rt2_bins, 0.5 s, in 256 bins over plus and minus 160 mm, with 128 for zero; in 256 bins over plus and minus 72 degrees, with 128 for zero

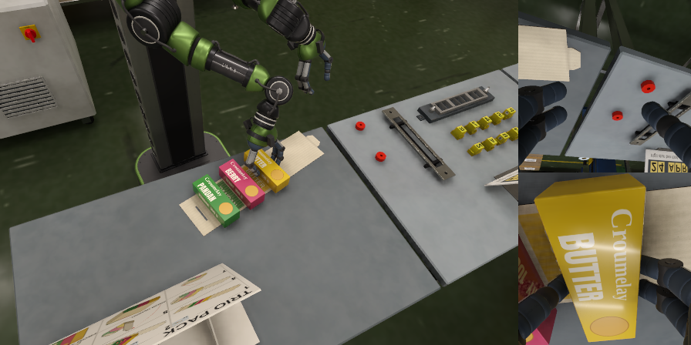R 516 83 34, 26 6 -96, -17 99 2, 51, tips 0 -35 145, 12 33 146, -12 33 147. L 399 319 172, 38 17 -91, -21 97 10, 64, tips 0 41 145, 12 -40 146, -12 -40 147. Base. Camera 987 -288 857, -46 34 -82, 50 86 8

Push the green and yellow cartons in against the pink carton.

0 128 128 128 128 128 128 123 128 124 128 128 133 128 128 133 128 128 128 128 128 128 128 124 128 128 128 128 128 128 128 128 128 128 128 128
